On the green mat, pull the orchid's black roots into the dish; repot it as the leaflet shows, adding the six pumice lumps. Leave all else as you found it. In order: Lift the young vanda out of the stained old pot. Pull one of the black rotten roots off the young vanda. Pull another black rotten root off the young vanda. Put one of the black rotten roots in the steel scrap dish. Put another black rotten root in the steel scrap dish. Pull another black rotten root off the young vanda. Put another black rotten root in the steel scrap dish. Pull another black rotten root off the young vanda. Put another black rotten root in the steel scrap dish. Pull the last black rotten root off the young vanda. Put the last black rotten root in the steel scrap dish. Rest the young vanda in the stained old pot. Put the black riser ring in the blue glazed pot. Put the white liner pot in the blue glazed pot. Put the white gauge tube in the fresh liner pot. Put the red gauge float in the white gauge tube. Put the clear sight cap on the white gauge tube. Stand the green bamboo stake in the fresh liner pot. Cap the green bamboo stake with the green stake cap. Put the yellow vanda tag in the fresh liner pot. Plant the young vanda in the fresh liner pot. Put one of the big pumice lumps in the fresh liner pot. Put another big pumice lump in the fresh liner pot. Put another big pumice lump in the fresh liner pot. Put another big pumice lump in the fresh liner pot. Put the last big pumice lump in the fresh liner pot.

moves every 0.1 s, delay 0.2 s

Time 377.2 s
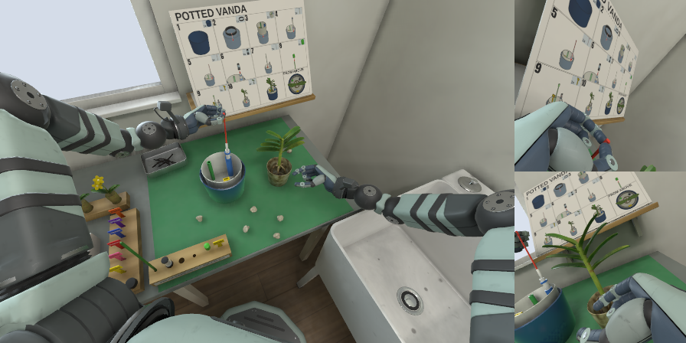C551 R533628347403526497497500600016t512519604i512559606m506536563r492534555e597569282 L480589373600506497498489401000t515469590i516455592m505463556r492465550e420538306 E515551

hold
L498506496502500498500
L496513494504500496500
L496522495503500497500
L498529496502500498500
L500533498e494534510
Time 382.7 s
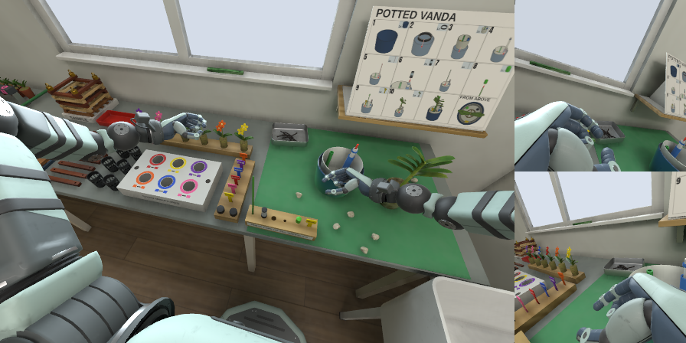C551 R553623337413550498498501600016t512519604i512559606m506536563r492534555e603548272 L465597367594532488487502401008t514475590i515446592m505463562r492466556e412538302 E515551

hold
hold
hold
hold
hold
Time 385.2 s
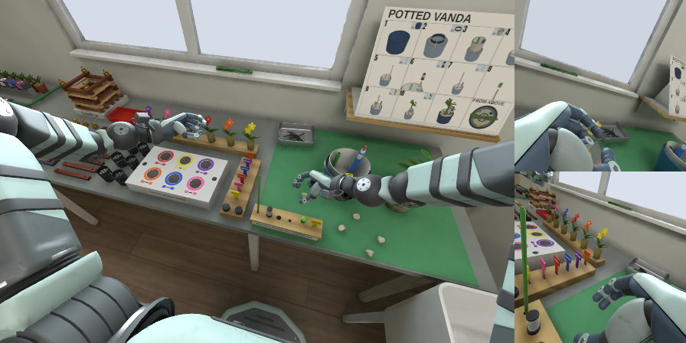C551 R530628332449586494485498599037t513515604i520565605m506565605r492534555e572528278 L465597367594532488487502401008t514475590i515446592m505463562r492466556e412538301 E515551

R474504494502496483500t500505499i500494499m500495499
R474508494502496484500t499487503i500500501m500501502r500500501e459496498
R474512494503496485500m500501501e472504502
R481518495502497490500i500501500e489513510
R490522496501499495500e503519516 L502499499
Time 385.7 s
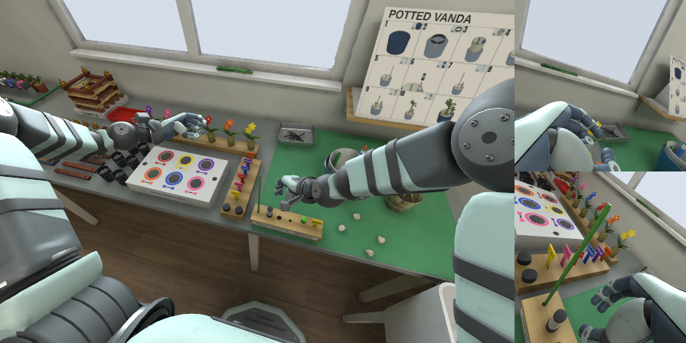C551 R516633330479598495476500597030t513519604i520562606m505562605r492534555e549524278 L465597367594532488487502401008t514475590i515446592m505463562r492466556e412538301 E515551

R497515498e506515512
R500505499i500501500
hold
hold
hold
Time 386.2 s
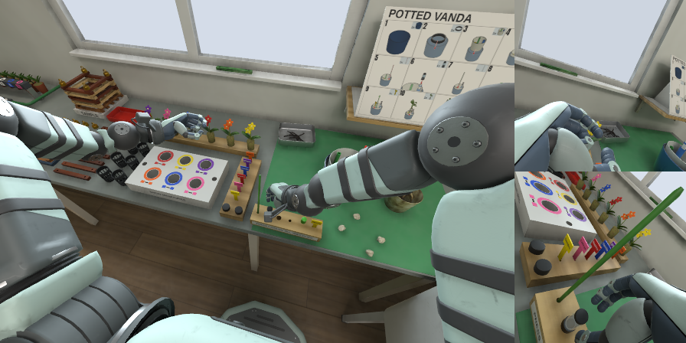C551 R513639329483598496476500597034t512516605i520562605m505563605r492534555e550529281 L465597367594532488487502401008t514475590i515446592m505463562r492466556e412538301 E515551

hold
R502500499
hold
hold
hold
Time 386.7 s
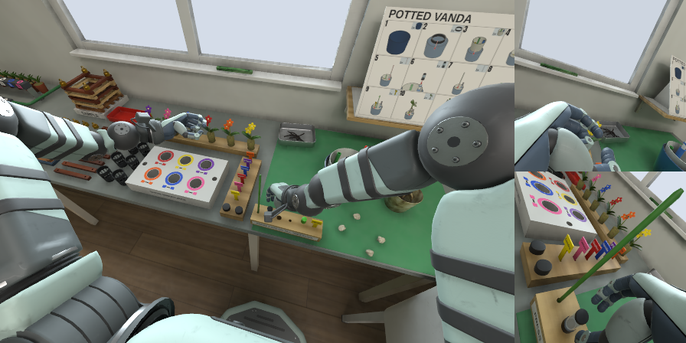C551 R513639329483598496475500597034t512516605i520563605m505563605r492534555e550529282 L465597367594532488487502401008t514475590i515446592m505463562r492466556e412538301 E515551

R498508497e504509507
R495517496500499500500e509518513
R496519497e511521514
R497516498e511518511
R499508498e507512507
R500502498
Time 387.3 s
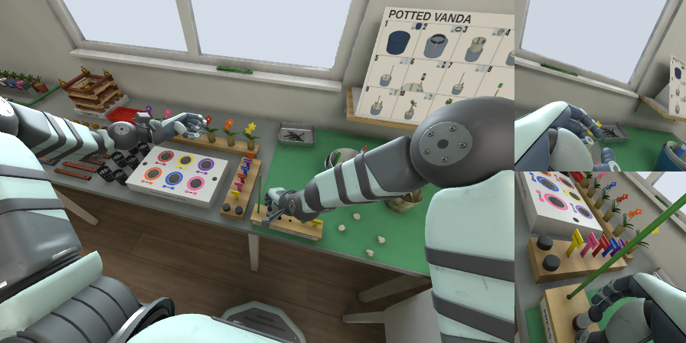C551 R511646328483598495475500597034t512516605i520563605m505563605r492534555e554537287 L465597367594532488487501401008t514475590i515446592m505463562r492466556e412538301 E515551

hold
hold
Rt500503500i500499500m500498500
Rt500506500i500496500m500495500
R501499500t500506500m500495500
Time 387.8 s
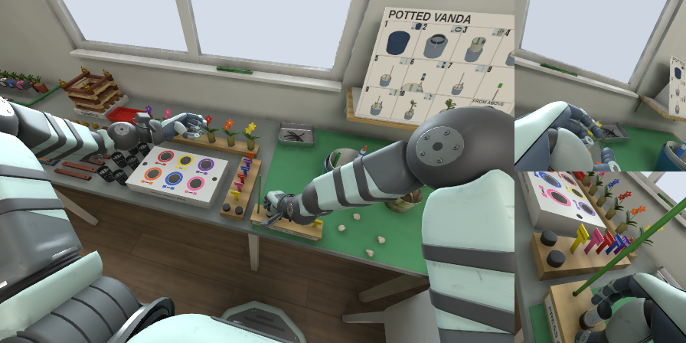C551 R511648328483598496475500597034t512516605i520563605m505562605r492534555e555538287 L465597367594532488487502401008t514475590i515446592m505463562r492466556e412538301 E515551

Rt500505500i500496500m500495500
Rt500505500i500496500m500495500
Rt500505500i500496500m500495500
Rt500505500i500496500m500495500
Rt500505500i500495500m500495500
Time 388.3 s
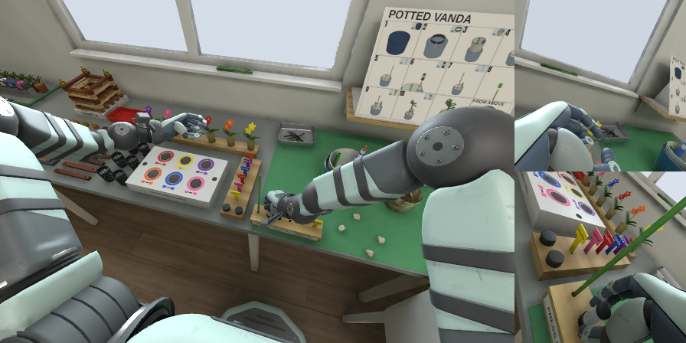C551 R511648328483598496475500597018t513524605i520556605m505555605r492534555e555538287 L465597367594532488487502401008t514475590i515446592m505463562r492466556e412538301 E515551

Rt500505500i500495500m500497500
Rt500500499i500495500m500500499
Rt500506498i500498499m500497498
Rt501517494i499494498m500491497r500500498
Rt502523492i499492497m500489496
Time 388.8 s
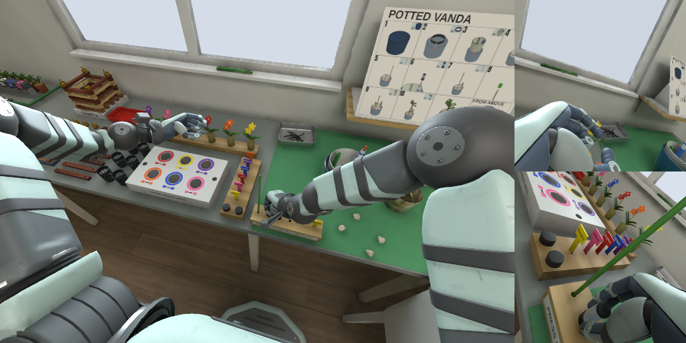C551 R511647328483598496475500597013t513526605i520552606m505552605r492534555e555538287 L465597367594532488487502401008t514475590i515446592m505463562r492466556e412538301 E515551

Rr500500497
R500499498t502523491i498490496m499488495
R500492498t503525489i497488495m499487493r500500498
R500485499t503522491i498489496m499487494r500500498
R500483499t502518493i498490497m499489495r500500498
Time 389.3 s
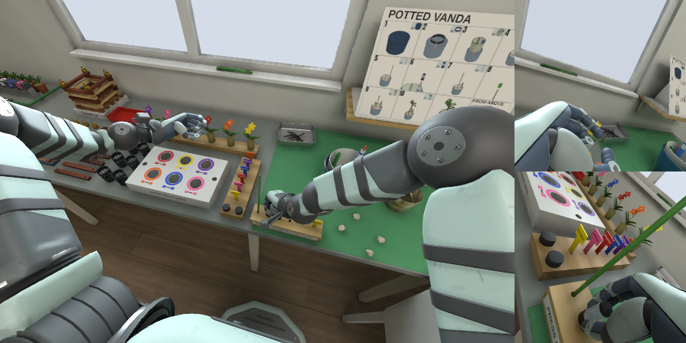C551 R511646328483598496475500597010t513529604i520552605m505551606r492534552e555537287 L465597367594532488487502401008t514475590i515446592m505463562r492466556e412538301 E515551

R501484498r500500498
R501490499r500500498
Rr500500498
hold
hold
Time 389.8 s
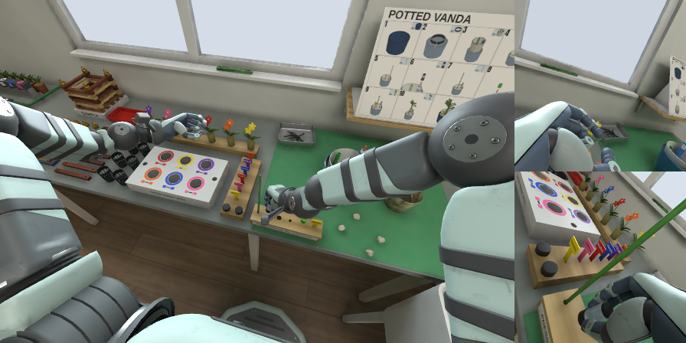C551 R511640328483598496475500597010t513529604i520552605m505551606r492534549e556532284 L465597367594532488487502401008t514475590i515446592m505463562r492466556e412538302 E515551

R511490504m500490495r500501499 L515501502501501503500
R524482510 L530503505502502506500
R536480516 L542505507503503508500
R542481520500501501500 L548506509503503510500
R543481522r500501499 L549506510503503510500
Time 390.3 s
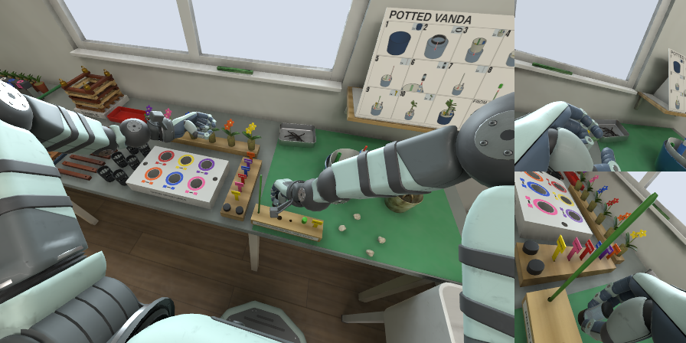C551 R520634333484599496475500597010t513529604i520552605m505551606r492535548e564529281 L476599369591539486483503401008t514475590i515446592m505463562r492466556e420536305 E515551

R543480522 L547506510503503510500
R542480522 L546506510503503510500
R543480522 L548506509504504510500
R544481522 L549507509504504510500
R544481522 L549507510503503510500
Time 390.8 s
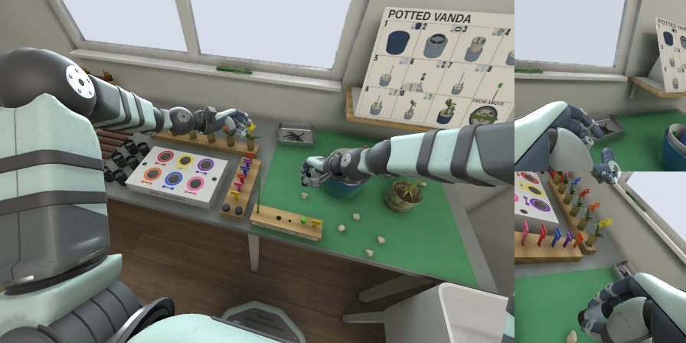C551 R544624346483598496475500597010t513529604i520552605m505551606r492536547e577527275 L502604375581557483476505403008t514475590i515446592m505463562r492466556e441534311 E515551

R543481522 L548507510503503510500
R543480522 L546506509503503510500
R543480522 L539505508503502508500
R543481521 L530503506503502506500
R542480522 L516501503
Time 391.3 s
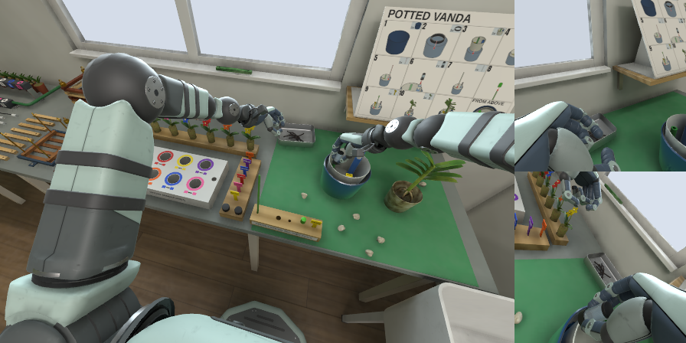C551 R568614358483599496475500597010t513529604i520552605m505551606r492536547e585531273 L527608380568571481469505405008t514475590i515446592m505463562r492466556e461537313 E515551

R540482521 L504500499500500501500
R531492517
R521501511i498489496
R511503505
hold
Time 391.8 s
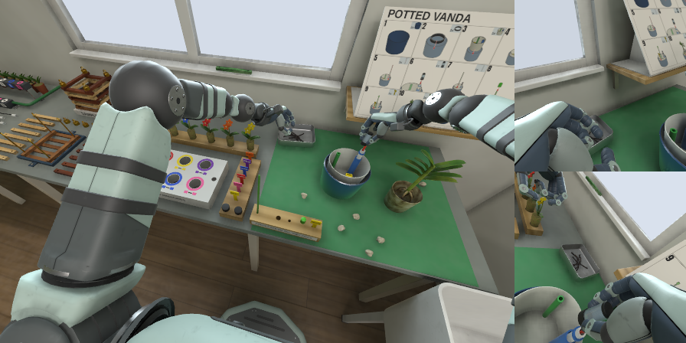C551 R587608369484599496475500597010t513529604i520552605m505551606r492536547e590541278 L531609381566573481468505406008t514475590i515446592m505463562r492466556e465538313 E515551

hold
hold
L499499499
hold
R497499499 L499500500
hold
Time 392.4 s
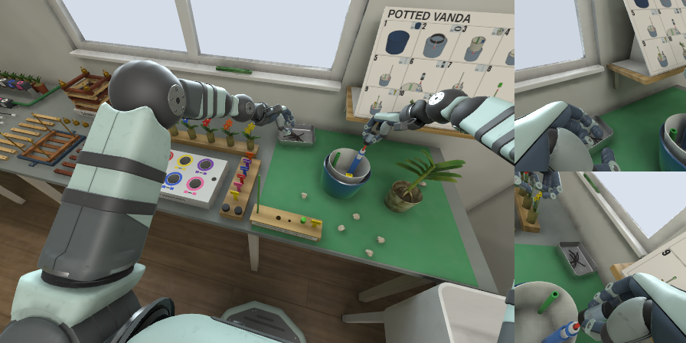C551 R588608369484599496475500597010t513529604i519552605m505551606r492536547e590542278 L531609381566573482468505406008t514475590i515446592m505463562r492466556e465538313 E515551

hold
hold
R499499499
hold
R499500498503500497500 L499499499
R499501497506500493500
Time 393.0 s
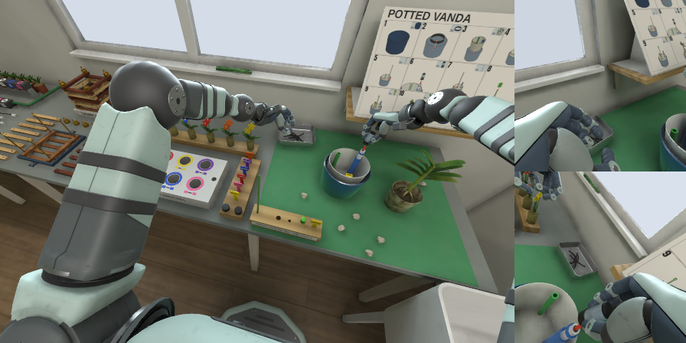C551 R588608369484599496475500597010t513529604i519552605m505551606r492536547e590542278 L531609381566573482468505406008t514475590i515446592m505463562r492466556e465539313 E515551

R499502497508500490500
R499502497509500489500
R499502497508500490500
R500501497506500493500
R500500498503500496500
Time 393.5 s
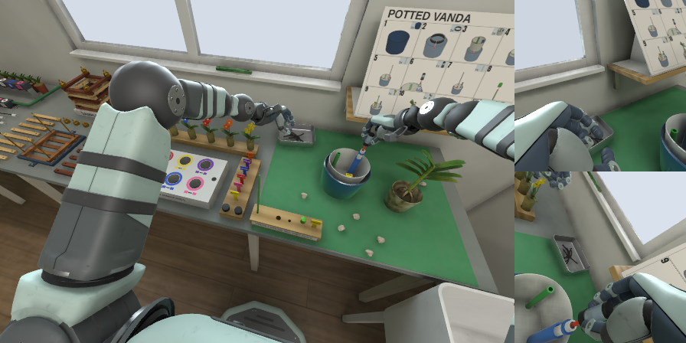C551 R588610369500599510475490596010t513529604i519552605m505551606r492536547e587534275 L531609381566573482468505406008t514475590i515446592m505463562r492466556e465539313 E515551

hold
hold
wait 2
R499503498501500501500t501518493
R499506498502500501500
R500508498501500501500
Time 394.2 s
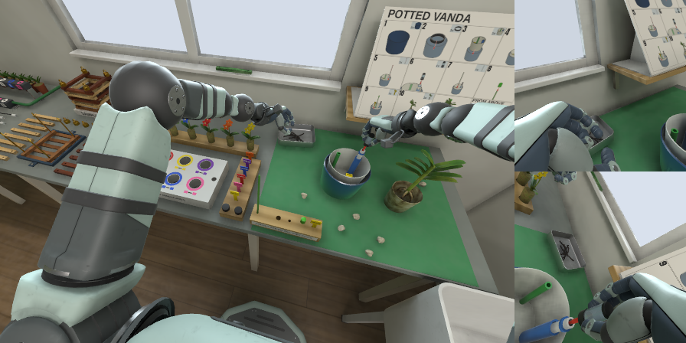C551 R588610369504599513474488596010t513529604i519552605m505551606r492536547e586533275 L531609381566573482468505405008t514475590i515446592m505463562r492466556e465539313 E515551

R500508499
R500508500
R499507500
R499504499
hold
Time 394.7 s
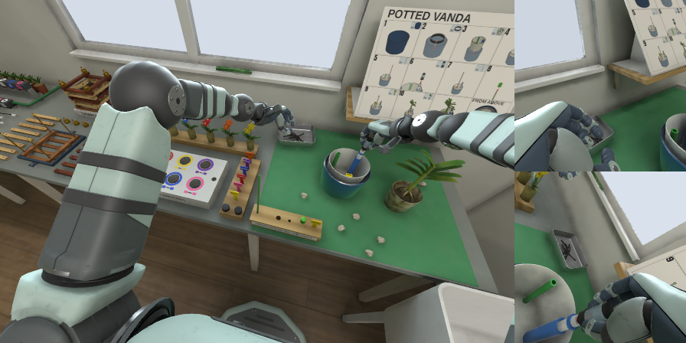C551 R588615369502599514474487596010t513529604i519552605m505551606r492536547e587536276 L531609381566573482468505405008t514475590i515446592m505463562r492466556e464539313 E515551

hold
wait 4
R500498499
hold
hold
hold
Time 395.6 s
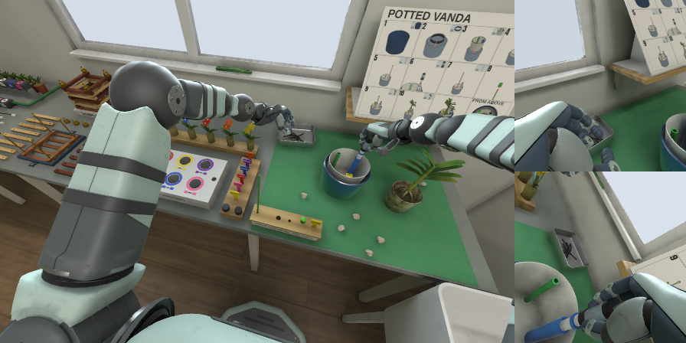C551 R588615369502599514474487596010t513529604i519552605m505551606r492536547e587536276 L531609381566573482468505406008t514475590i515446592m505463562r492466556e465539313 E515551

R499500499t500509497i499494498m500495497
R498501499t500499500i500499500m500499500
Ri500501500m500501500
hold
Rt500500499i500501500m500502500
Ri500501500m500502500
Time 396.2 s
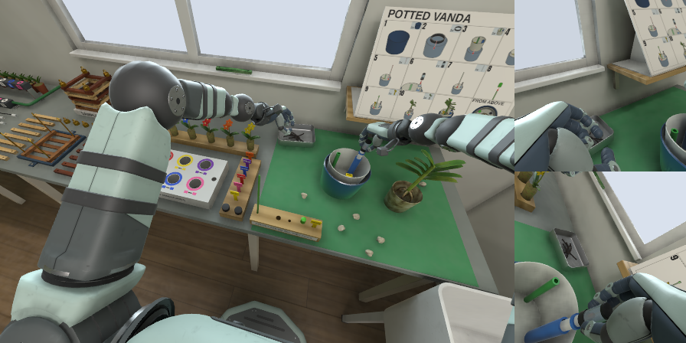C551 R588616369502599514474487596013t512527605i520553606m505551606r492536547e587536276 L531609381566573482468505405008t514475590i515446592m505463562r492466556e465539313 E515551

Rt500495500i500505500m500506500
R499498499t500490500i500510499m500510499r500499504
R499488498i500508500m500507500r500498505
R500479498t500495500i500503500r500498506
R502481497499500504500i500499500r500499505
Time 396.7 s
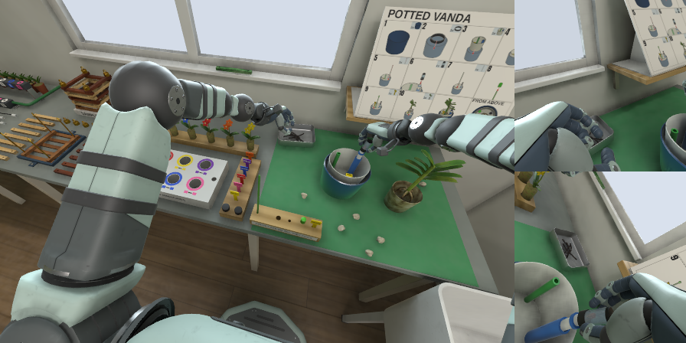C551 R588615369502599514474487596026t512521604i520560605m505559605r492535549e587535276 L531609381566573482468505406008t514475590i515446592m505463562r492466556e464539313 E515551

R504488495498501508500
R506495494497501511500r500500502
R508499493496500514500
R507501493497500513500r500500501
R506501494497500509500
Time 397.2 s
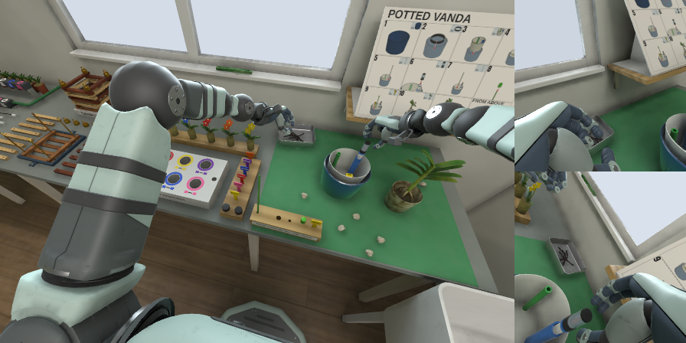C551 R590608367489599510477487596030t512518604i520561605m505561606r492534555e593537273 L531609381566573482468505406008t514475590i515446592m505463562r492466556e465539313 E515551

R502499496499500505500
R499499498
R498499499500500500500
hold
hold
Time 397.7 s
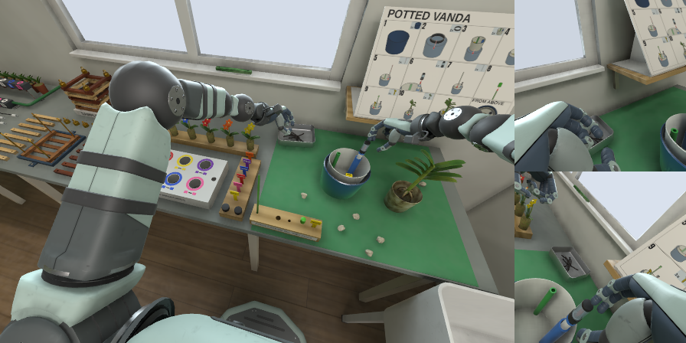C551 R592609365477597508478487597030t512518604i520561605m505561606r492534555e597540272 L531609381566573482468505405008t514475590i515446592m505463562r492466556e464539313 E515551

R500501499
R500503498499500500500
R500505498
R499505498
R499506498
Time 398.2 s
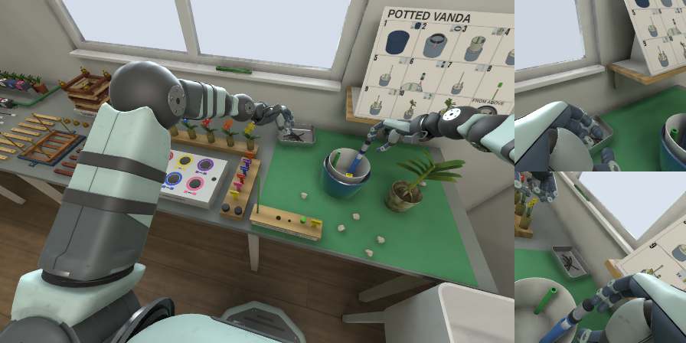C551 R592610365477597506478489597030t512518604i520561605m505561606r492534555e597540272 L531609381566573482468505406008t514475590i515446592m505463562r492466556e464539313 E515551

R499508497
R500508497
R500508498
hold
Ri500498501
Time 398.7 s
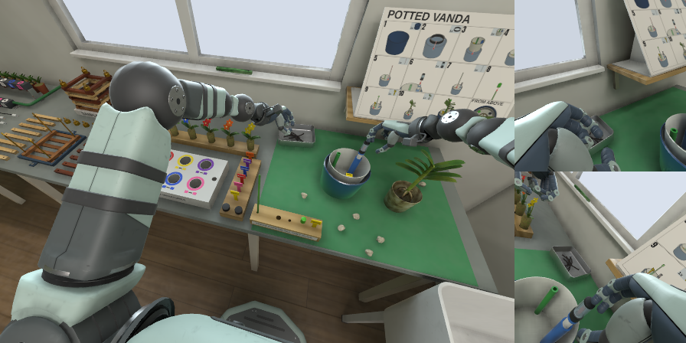C551 R592611366477597508478487597031t512518604i520562605m505561606r492534555e597541273 L531609382566573482468505406008t514475590i515446592m505463562r492466556e465539314 E515551

hold
R500509496i499497501
R501511495i499496500
R501513494497500499500i499495500
hold
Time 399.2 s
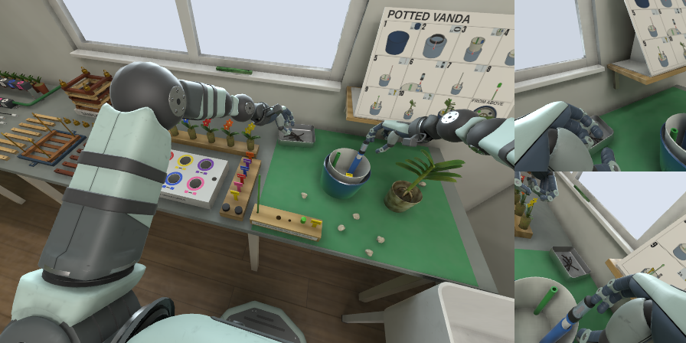C551 R592611366477597509478486597032t512518604i521563606m505561606r492534555e598541273 L531609382566573482468505406008t514475590i515446592m505463562r492466556e465539314 E515551

Ri499493499
hold
Ri498492499
Ri498493499
R500514495
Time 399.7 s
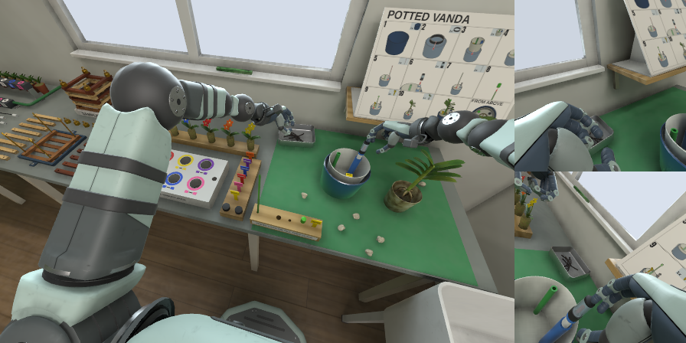C551 R593611366477597509478486597031t512518604i520562605m505561606r492534555e598541273 L531609382566573482468505406008t514475590i515446592m505463562r492466556e465539314 E515551

R500516495
R500517495
Ri500496500
hold
hold
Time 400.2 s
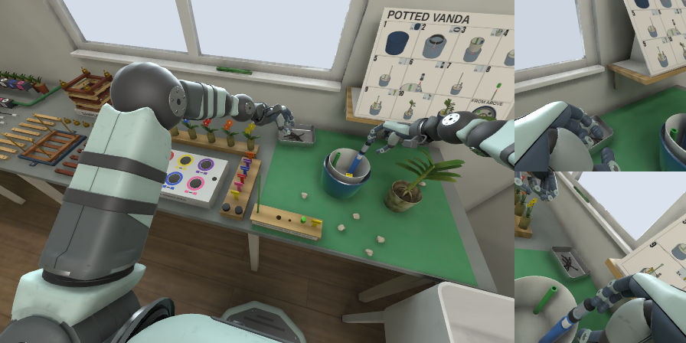C551 R593611366477597510478485596030t512518604i519559605m505561606r492534555e598541273 L531609382566573482468505406008t514475590i515446592m505463562r492466556e465539314 E515551

R500508497i500497501
R500501499
R499496499
R498493498
Ri499500500
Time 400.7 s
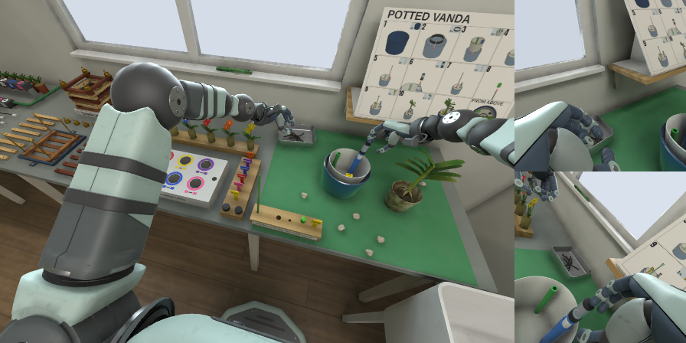C551 R592610365477597507478488597029t512518604i520558606m505561606r492534555e597540272 L531609382566573481468505405008t514475590i515446592m505463562r492466556e465539314 E515551

Ri500503500
R499498498i500504500
hold
Lt500501500i500499500
R499494499 L493502492499500497500
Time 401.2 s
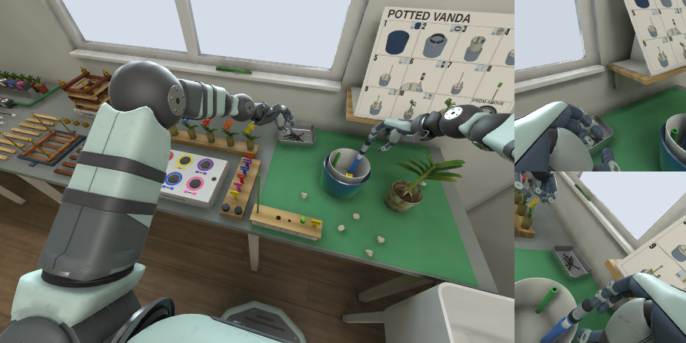C551 R592609365478597506478489597030t512518604i520560606m505561606r492534555e596539272 L531609381566573482468505406008t514475590i515446592m505463562r492466556e464539313 E515551

R499485498 L483505482497501493500
R498479498 L474507474495501488500
R497479498 L469509468493501485500
R498485499 L467511466492501484500e467511507
L467512465492501484500
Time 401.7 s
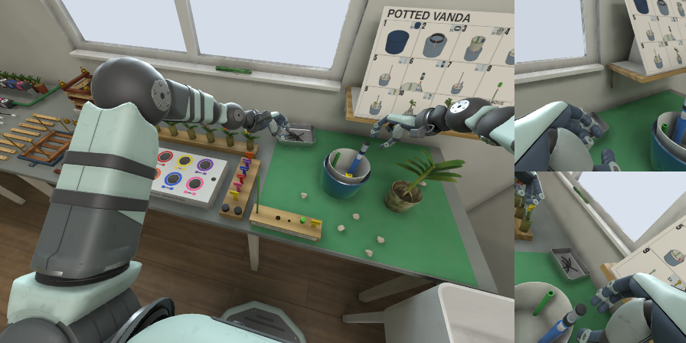C551 R592602365478597506478489597030t512518604i520561606m505561606r492534555e595536270 L523611373574563477468504405009t514476590i515445592m505463562r492466556e453538314 E515551

R500499499 L468512465492501484500
L468511466492502484500
L468511465493502484500
L468511465493501484500e459533500
L469512464492501484500e451538494
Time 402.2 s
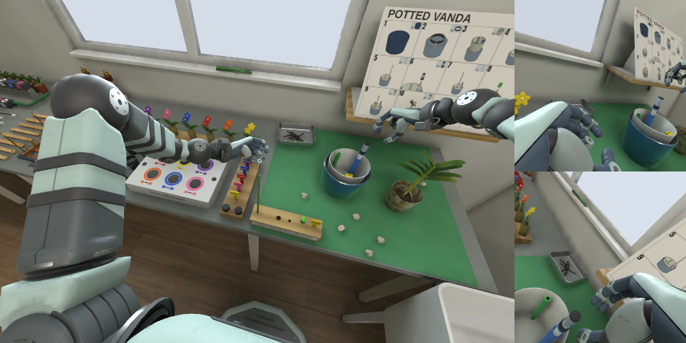C551 R592600365478597506478489597030t512518604i520561606m505561606r492534555e596535270 L506617354589534469467499406009t514476590i515445592m505463562r492466556e434549317 E515551

L473511464492502484500e449541488
L487509469494501488500e466534490
L506506476497501493500
L514502485499501497500
L509501494
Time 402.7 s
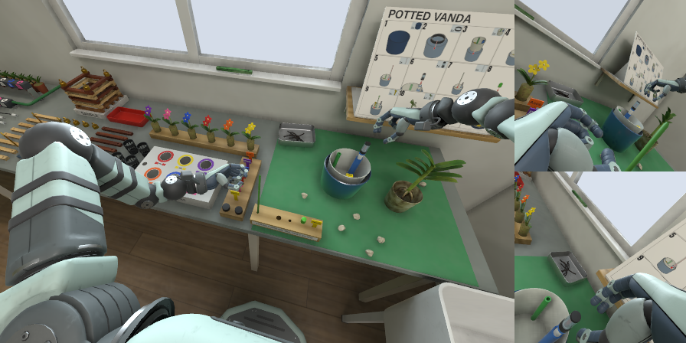C551 R592600365478597506478489597030t512518604i520561606m505561606r492534555e596536270 L494622337594506465465496406009t514476590i515445592m505463562r492466556e415566314 E515551

hold
L500499499
hold
hold
hold
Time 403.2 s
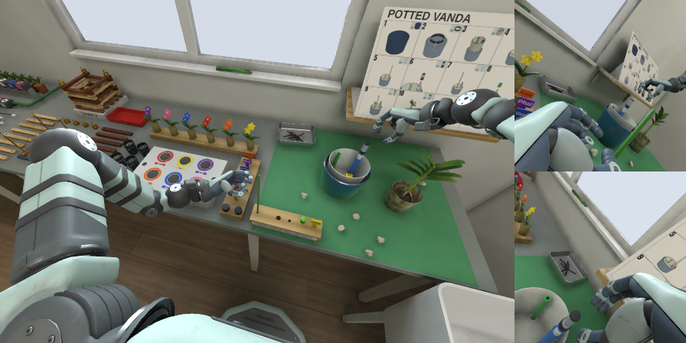C551 R592600365478597506478489597030t512518604i520561606m505561606r492534555e596536270 L497622334593505464465496407009t514476590i515445592m505463562r492466556e416567314 E515551

R501500498 L501500499
hold
hold
L501499498
L508500495
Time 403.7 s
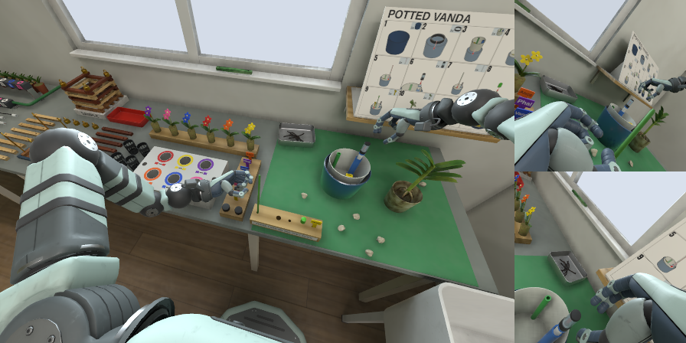C551 R592600364478597506478489597030t512518604i520561606m505561606r492534555e596536270 L497623334593505464465496407009t514476590i515445592m505463562r492466556e416567314 E515551

L515501492
L516501492
L514500493
L508500495
hold
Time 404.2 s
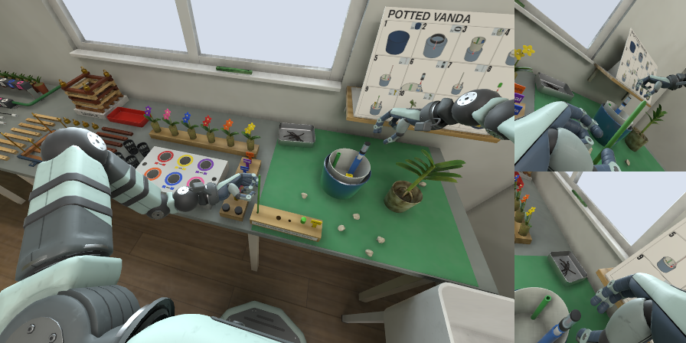C551 R592600364478597506478489597030t512518604i520561606m505561606r492534555e596536270 L504623331593505464464496407009t514476590i515445592m505463562r492466556e419568316 E515551

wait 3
Lt500498500i500502500
Lt500495500i500505500
hold
L500500499i500505500
Li500505500
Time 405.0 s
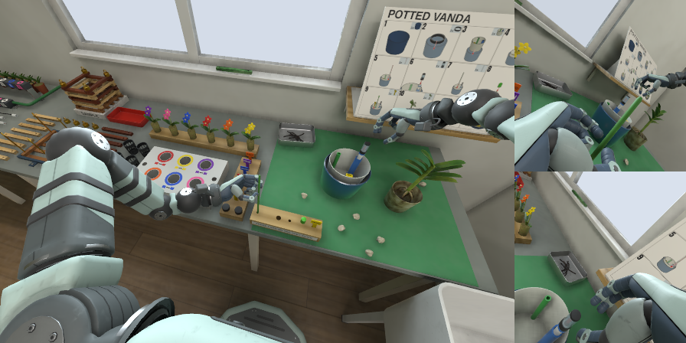C551 R592600364478597506478489597030t512518604i520561606m505561606r492534555e596536270 L504623331593505464465496407005t514473590i515448592m505463562r492466556e420568316 E515551

Li500505500
L500499499t500499500i501505500
Lt500497500i501505499
Lt500496500
Lt500496500
